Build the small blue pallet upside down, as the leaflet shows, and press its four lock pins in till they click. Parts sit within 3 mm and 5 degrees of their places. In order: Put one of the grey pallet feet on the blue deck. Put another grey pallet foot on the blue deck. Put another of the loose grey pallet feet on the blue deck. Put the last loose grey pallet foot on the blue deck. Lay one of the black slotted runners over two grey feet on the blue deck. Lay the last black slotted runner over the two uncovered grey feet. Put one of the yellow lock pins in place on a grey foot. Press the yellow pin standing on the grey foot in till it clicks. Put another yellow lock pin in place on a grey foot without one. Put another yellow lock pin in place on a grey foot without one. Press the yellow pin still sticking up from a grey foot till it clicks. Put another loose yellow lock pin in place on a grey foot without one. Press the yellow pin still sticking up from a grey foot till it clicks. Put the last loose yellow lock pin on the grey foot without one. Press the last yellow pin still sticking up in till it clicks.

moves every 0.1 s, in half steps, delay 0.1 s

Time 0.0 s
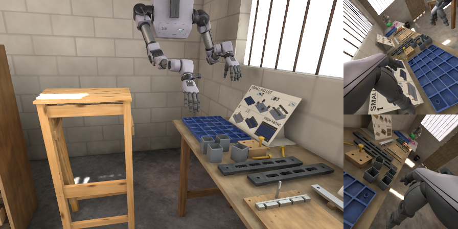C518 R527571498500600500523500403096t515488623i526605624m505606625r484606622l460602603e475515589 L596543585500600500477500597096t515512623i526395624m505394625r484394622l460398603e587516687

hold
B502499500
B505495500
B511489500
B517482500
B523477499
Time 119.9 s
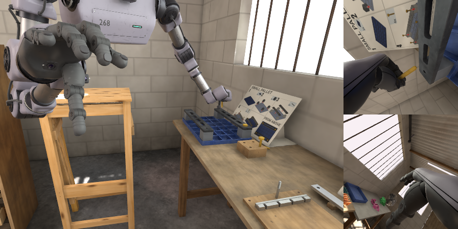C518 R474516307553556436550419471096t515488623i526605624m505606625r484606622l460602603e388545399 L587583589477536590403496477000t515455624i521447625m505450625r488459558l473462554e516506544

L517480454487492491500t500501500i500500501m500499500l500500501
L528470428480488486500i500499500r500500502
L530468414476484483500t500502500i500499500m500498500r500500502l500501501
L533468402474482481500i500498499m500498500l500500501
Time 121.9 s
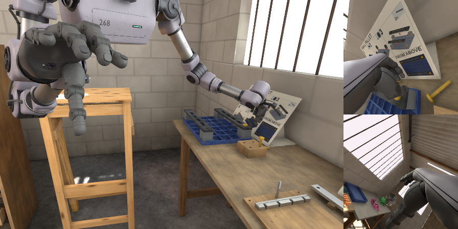C518 R474516307553556436550419471096t515488623i526605624m505606625r484606622l460602603e389545399 L617592498492599514436506423021t515471624i522435625m505435625r489459566l473462560e531530508

L513580452476486481500
L510568465480488484500
L506548479487492489500
L503526492493496493500
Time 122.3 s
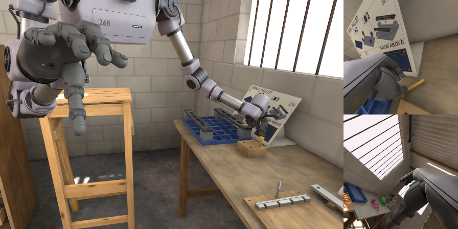C518 R474516307553556436550419471096t515488623i526605624m505606625r484606622l460602603e389545399 L620607488503600499444501417021t515471624i522435625m505435625r489459566l473462560e530535495

L502514498496498496500
hold
hold
hold
hold
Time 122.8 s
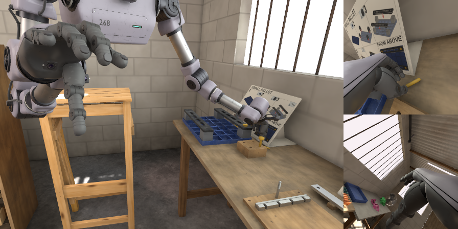C518 R474516307553556436550419471096t515488623i526605624m505606625r484606622l460602603e388545399 L621610487505600496445499417021t515471624i522435625m505435625r489459566l473462560e530535493

hold
L500516500
L500530500
L500534498
L500530500
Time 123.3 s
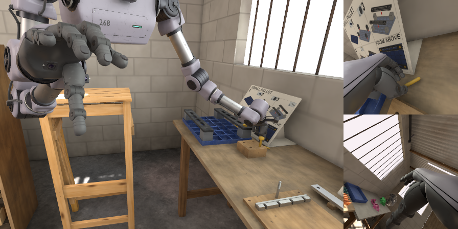C518 R474516307553556436550419471096t515488623i526605624m505606625r484606622l460602603e388545399 L621613488505600496445500416021t515471624i522435625m505435625r489459566l473462560e530536491

L500528500
L500524500
L500514500
L500506500
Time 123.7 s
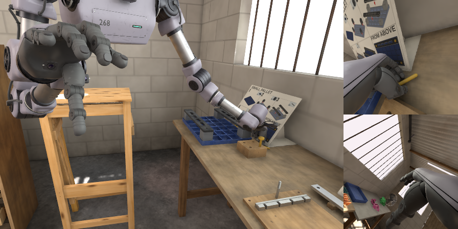C518 R474516307553556436550419471096t515488623i526605624m505606625r484606622l460602603e388545399 L621619487505600496445499417021t515471624i522435625m505435625r489459566l473462560e532536486

Lm500500501
hold
Lt501497500i500502500
Lt501494500i500505500m500503501
Lm500504501
Lt501494500i500505500
